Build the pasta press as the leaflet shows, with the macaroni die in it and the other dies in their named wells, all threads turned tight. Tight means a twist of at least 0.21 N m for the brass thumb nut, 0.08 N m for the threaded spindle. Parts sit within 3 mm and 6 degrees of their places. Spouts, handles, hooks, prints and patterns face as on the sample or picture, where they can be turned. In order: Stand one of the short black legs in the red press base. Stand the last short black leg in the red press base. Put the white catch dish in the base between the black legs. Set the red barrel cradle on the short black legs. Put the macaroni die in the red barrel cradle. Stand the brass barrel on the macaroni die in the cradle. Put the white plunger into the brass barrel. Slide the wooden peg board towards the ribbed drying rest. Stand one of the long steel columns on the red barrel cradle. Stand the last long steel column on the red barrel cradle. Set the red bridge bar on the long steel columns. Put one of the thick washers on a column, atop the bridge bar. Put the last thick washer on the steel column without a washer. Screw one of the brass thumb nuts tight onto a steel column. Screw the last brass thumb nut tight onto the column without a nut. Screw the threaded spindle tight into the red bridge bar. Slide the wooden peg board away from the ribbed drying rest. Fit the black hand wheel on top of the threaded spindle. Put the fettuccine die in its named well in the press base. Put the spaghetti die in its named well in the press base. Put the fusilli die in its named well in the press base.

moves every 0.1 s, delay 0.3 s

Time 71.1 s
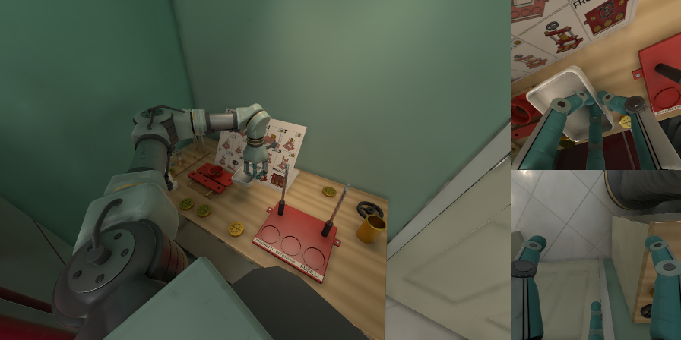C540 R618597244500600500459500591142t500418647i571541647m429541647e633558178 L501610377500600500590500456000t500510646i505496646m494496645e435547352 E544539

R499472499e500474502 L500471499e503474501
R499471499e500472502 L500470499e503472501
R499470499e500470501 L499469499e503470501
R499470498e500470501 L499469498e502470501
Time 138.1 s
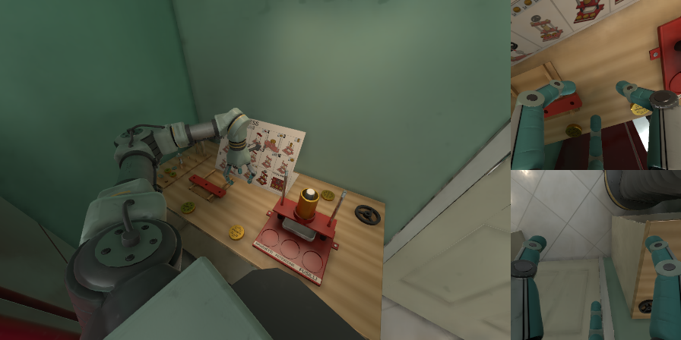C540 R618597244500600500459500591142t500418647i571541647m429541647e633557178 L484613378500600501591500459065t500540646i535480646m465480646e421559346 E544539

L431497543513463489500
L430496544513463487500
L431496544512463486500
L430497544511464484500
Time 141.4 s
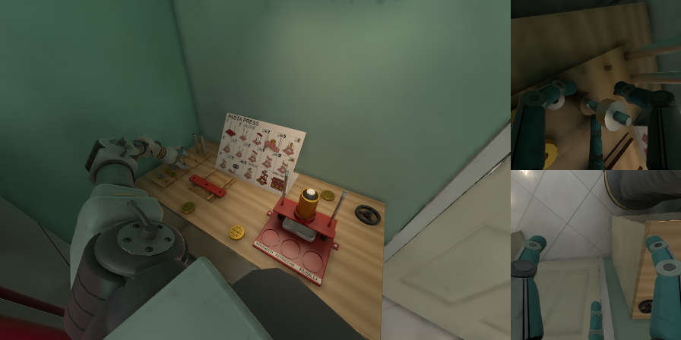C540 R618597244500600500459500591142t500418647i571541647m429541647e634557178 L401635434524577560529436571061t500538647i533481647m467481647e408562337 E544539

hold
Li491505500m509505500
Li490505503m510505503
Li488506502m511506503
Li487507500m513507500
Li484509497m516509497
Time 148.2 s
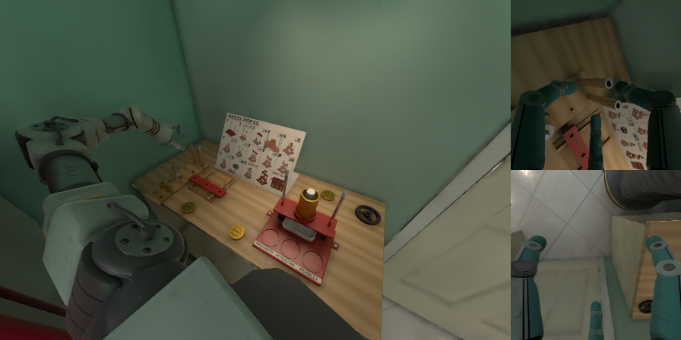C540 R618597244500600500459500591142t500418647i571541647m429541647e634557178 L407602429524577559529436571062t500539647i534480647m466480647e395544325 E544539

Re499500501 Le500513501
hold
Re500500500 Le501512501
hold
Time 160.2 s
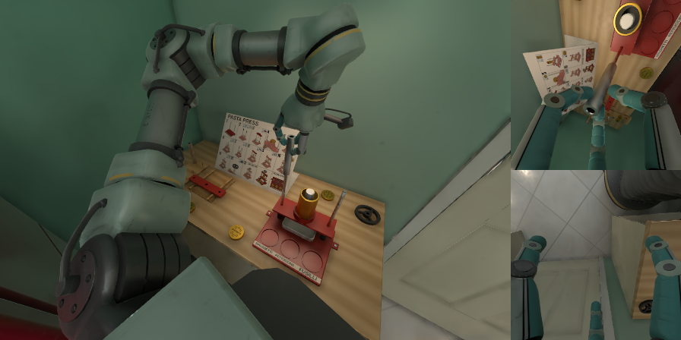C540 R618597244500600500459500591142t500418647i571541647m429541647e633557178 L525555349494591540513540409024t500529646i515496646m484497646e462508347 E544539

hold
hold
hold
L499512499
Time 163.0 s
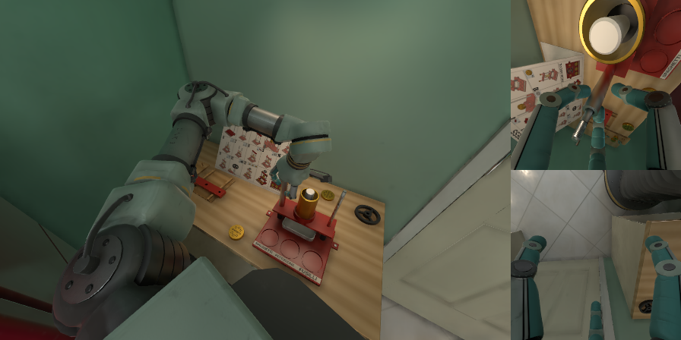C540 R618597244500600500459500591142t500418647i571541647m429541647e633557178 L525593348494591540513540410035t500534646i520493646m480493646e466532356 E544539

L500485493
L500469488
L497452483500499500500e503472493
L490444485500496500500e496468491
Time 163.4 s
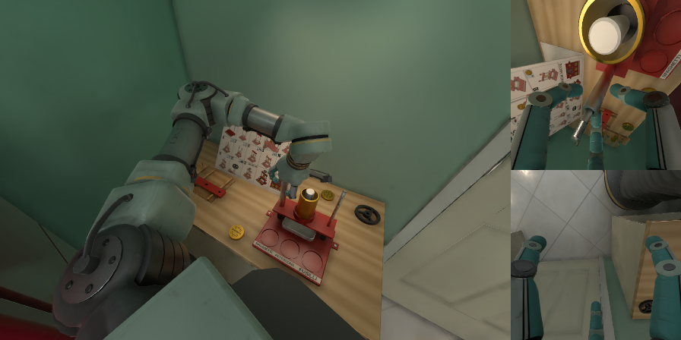C540 R618597244500600500459500591142t500418647i571541647m429541647e633557178 L525593348494591540513540410045t500531646i526485646m474486646e466532356 E544539

L475458504500484501500
L459481527500471502500
L447501546501462503500
L440512556502459504500
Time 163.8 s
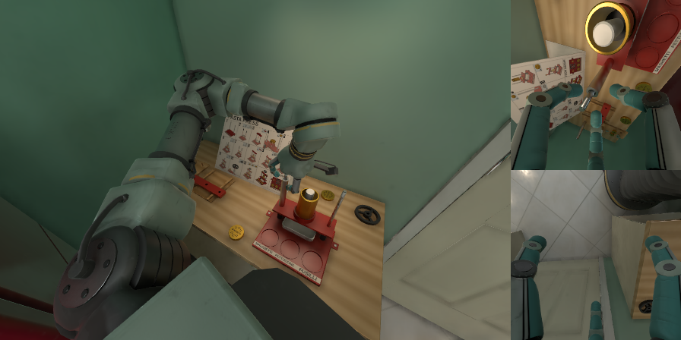C540 R618597244500600500459500591142t500418647i571541647m429541647e633557178 L525582344494591540514541410045t500531646i526485646m474485646e466525354 E544539

L438515559504460504500e461506497
L437515559506462505500
L437515558508464505500
L437515559509467506500
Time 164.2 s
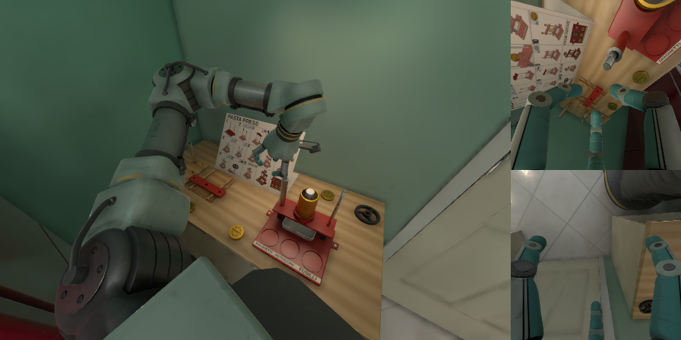C540 R618597244500600500459500591142t500418647i571541647m429541647e633557178 L510578355478591536543542420045t500531646i526485646m474485646e455523353 E544539

L437516559507476504500
L436516559505486503500
L435516559
L435515559
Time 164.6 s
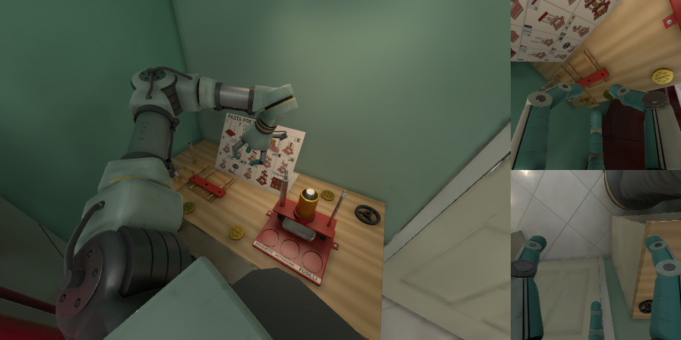C540 R618597244500600500459500591142t500418647i571541647m429541647e633557178 L490583374460587529569549446045t500531646i526485646m474485646e444525351 E544539

L436515559
L436515558e478524496
L437515558e484525498
L436515558e492522501
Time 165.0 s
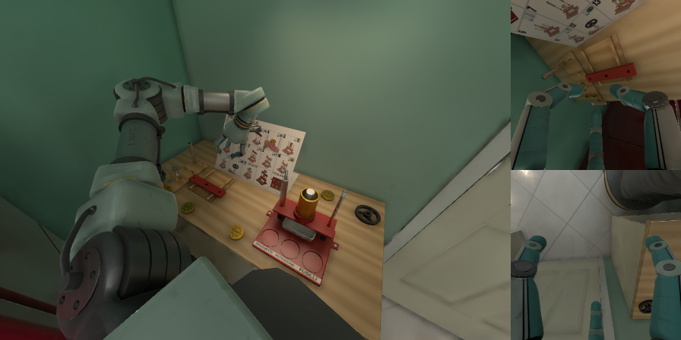C540 R618597244500600500459500591142t500418647i571541647m429541647e633557178 L470589393455585526574552457045t500531646i526485646m474485646e432531349 E544539

L436514559
L436515558
L440515555
L444517551
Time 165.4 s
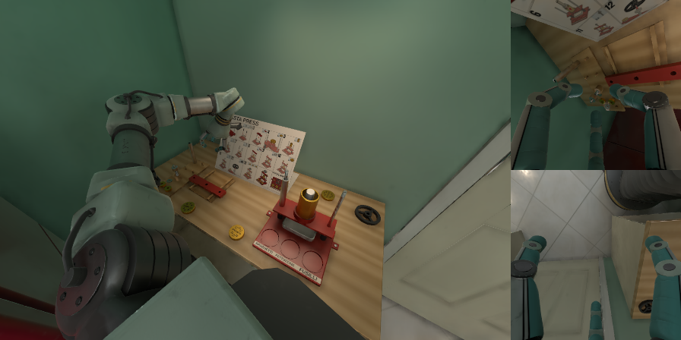C540 R618597244500600500459500591142t500418647i571541647m429541647e634557178 L451594412455585526574552457045t500531646i526485646m474485646e426538348 E544539

L455521540
L467524527
L480519515
L491511506
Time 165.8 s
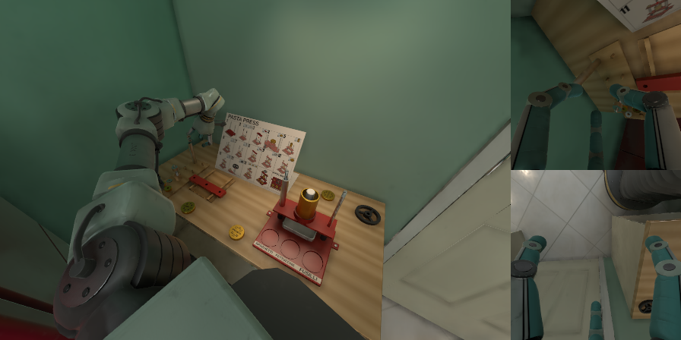C540 R618597244500600500459500591142t500418647i571541647m429541647e634557178 L431600430455585526574552457045t500531646i526485646m474485646e429542350 E544539

hold
hold
hold
hold
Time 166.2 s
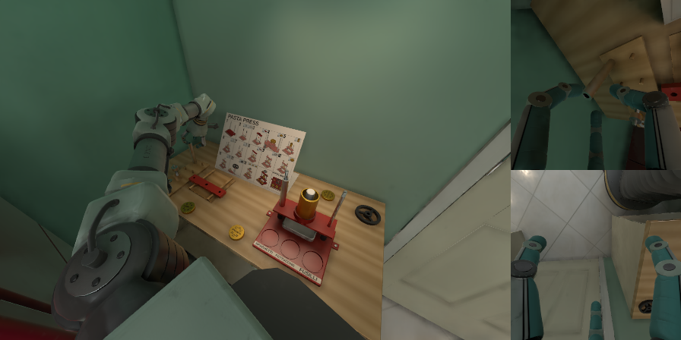C540 R618597244500600500459500591142t500418647i571541647m429541647e634557178 L422606437455585526573553457045t500531646i526485646m474485646e435547352 E544539

hold
L501498498
L502497497
hold
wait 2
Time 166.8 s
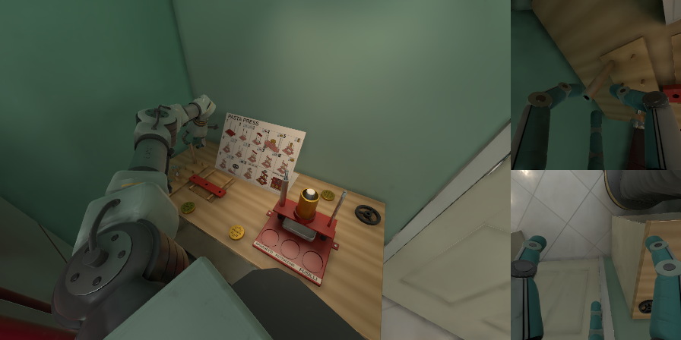C540 R618597244500600500459500591142t500418647i571541647m429541647e634557178 L422607437455585527573553457045t500531646i526485646m474485646e435548352 E544539

L494506501500499500500t500498500i498501500m502500500
L488514503500499501500t500497499i496502499m504502499
L486520505t500490497i487507495m513507495
L487520505t500497499i496502499m504502499
L491514503t500492497i490506496m510506496
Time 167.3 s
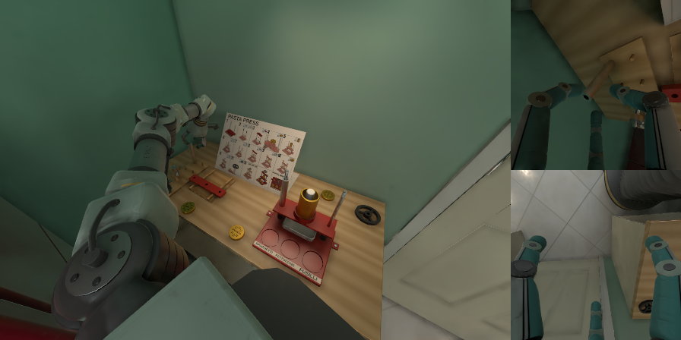C540 R618597244500600500459500591142t500418647i571541647m429541647e634557178 L422607437455585527573553457044t500530646i526485646m474485646e435548352 E544539

Lt500505502i507496503m493496503
hold
Li509494504m491494504
Li504497501m496498501
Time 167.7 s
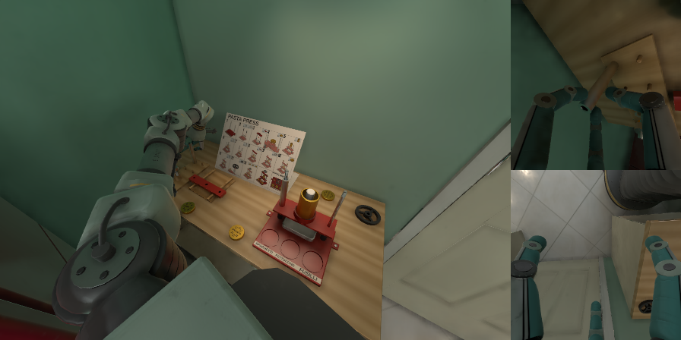C540 R618597244500600500459500591142t500418647i571541647m429541647e634557178 L418614439454585526573553457028t500524644i518490644m482489644e439553354 E544539

Li501499500m499499500
hold
hold
Li495503500m505503500
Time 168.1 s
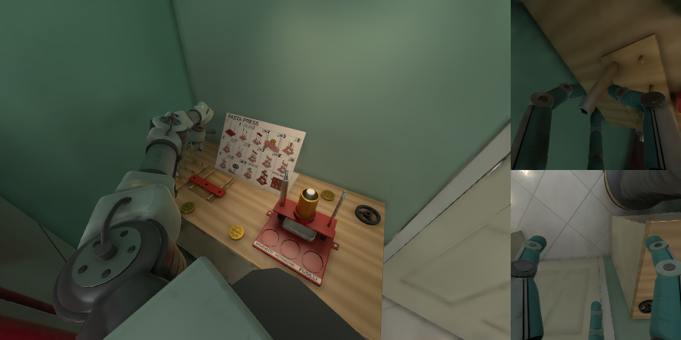C540 R618597244500600500459500591142t500418647i571541647m429541647e634557178 L417614439454585527573553457042t500528646i525485647m475485647e440553354 E544539

Li487508499m513508499
Li485509497m515509497
Li484509495m516509495
Li482509492m517509492
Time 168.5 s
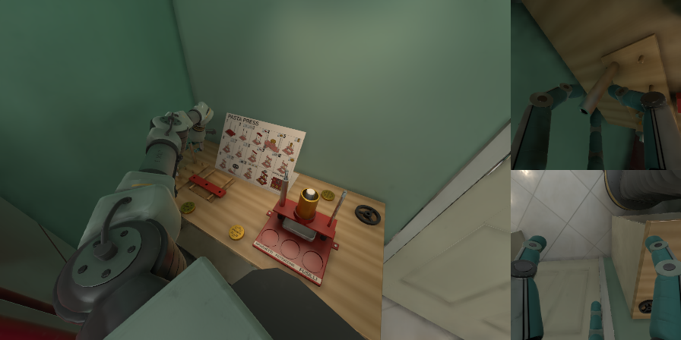C540 R618597244500600500459500591142t500418647i571541647m429541647e634557178 L417615439454585527573553457041t500529646i524486647m476486646e440553354 E544539

Li481508491m518508492
Li482505492m518505492
hold
hold
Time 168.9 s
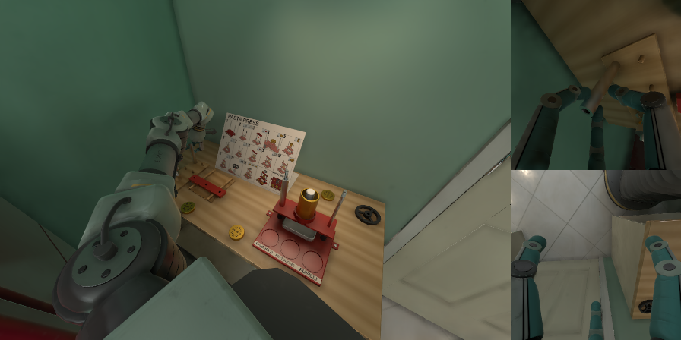C540 R618597244500600500459500591142t500418647i571541647m429541647e634557178 L417614440454585527573553458026t500529646i516494646m484494646e440553354 E544539

L500484498
L502467497
L513449493499503499500
L528440486498507498500
L548445478497512497500
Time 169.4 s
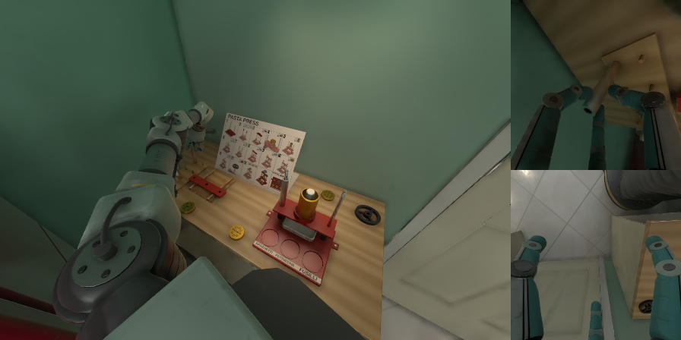C540 R618597244500600500459500591142t500418647i571541647m429541647e634557178 L417614439454585527573553457025t500529646i516496646m484496646e440553354 E544539

L563455472496516497500
L573466469495519497500
L578471468495520497500
L579472466495520497500
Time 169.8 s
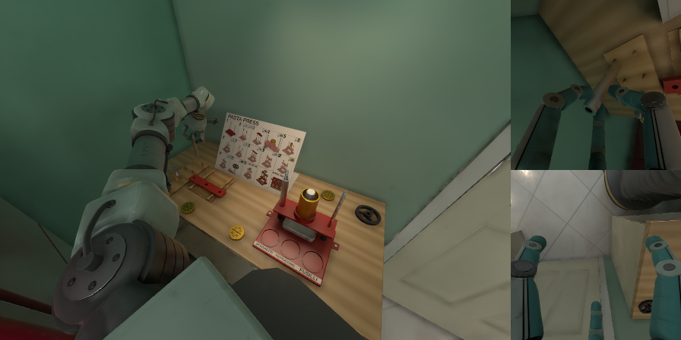C540 R618597244500600500459500591142t500418647i571541647m429541647e634557178 L425598437457586528571551452025t500529646i516497646m484496646e433543351 E544539

L580472465496520497500
L578472462497520497500
L577472459497520497500
L573472454497521497500
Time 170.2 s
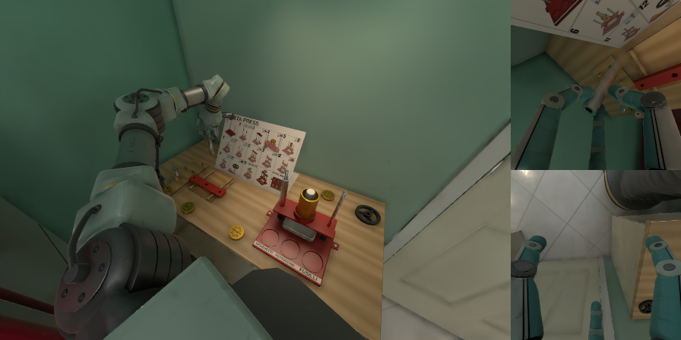C540 R618597244500600500459500591142t500418647i571541647m429541647e634557178 L448589428466589531561546436025t500529646i516497646m484496646e430537349 E544539

L571472451498522497500
L568472448498523497500
L567472446499522498500
L566471445499522498500
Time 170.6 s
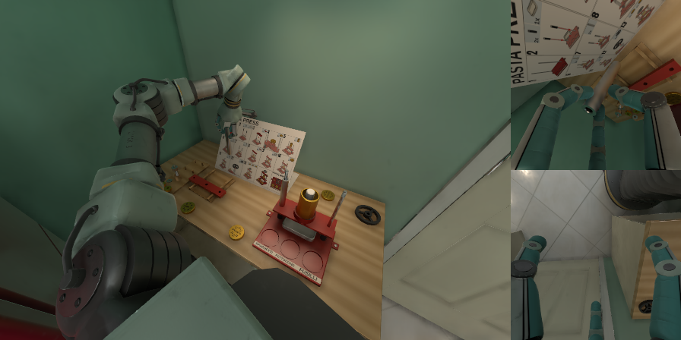C540 R618597244500600500459500591142t500418647i571541647m429541647e634557178 L473581416476591535546542422025t500529646i516497646m484496646e433531349 E544539

L566472444500522498500
L566472444500522498500
L565473444501522498500
L564473442502522498500
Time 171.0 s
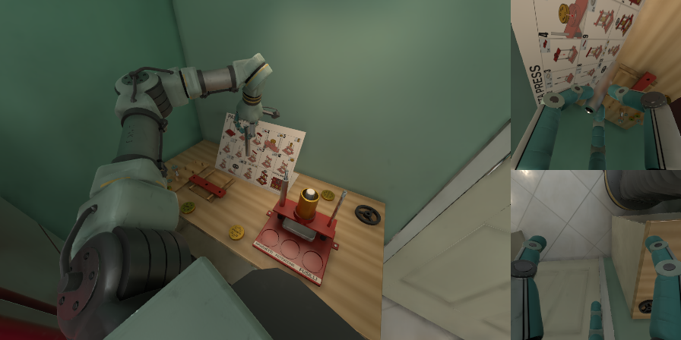C540 R618597244500600500459500591142t500418647i571541647m429541647e634557178 L495572400488591538527540413025t500529646i516497646m484496646e438525349 E544539

L562473440502523498500
L558473437503522498500
L555473434503521499500
L551473431503520499500
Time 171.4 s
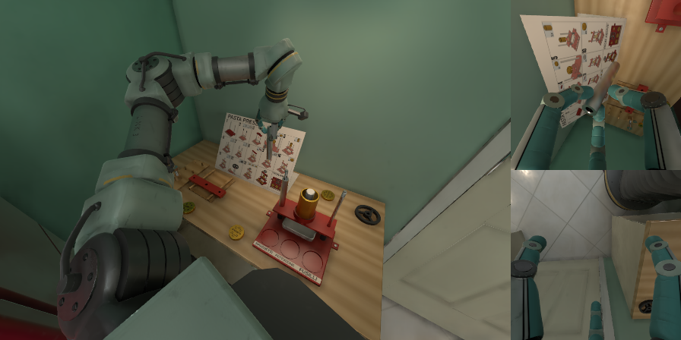C540 R618597244500600500459500591142t500418647i571541647m429541647e633557178 L517564383499591541506541409025t500529646i516497646m484496646e448518350 E544539

L549474429504520499500
L547474428504520499500
L546474427505521499500
L545474428506521499500
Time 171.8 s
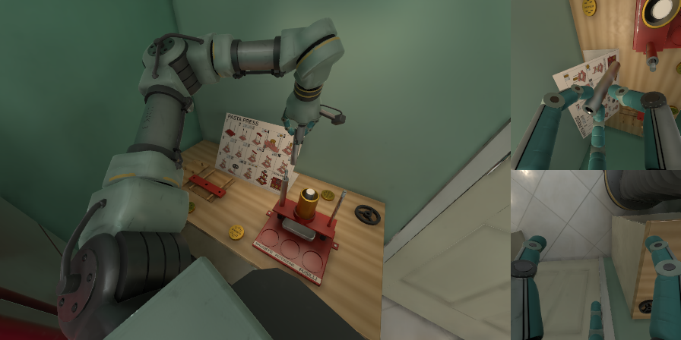C540 R618597244500600500459500591142t500418647i571541647m429541647e633557178 L535556363510590543485544412025t500529646i516497646m484496646e460511348 E544539

L542478431506520499500e549480479
L533491446505515499500
L521506464503510499500
L510511481501505499500
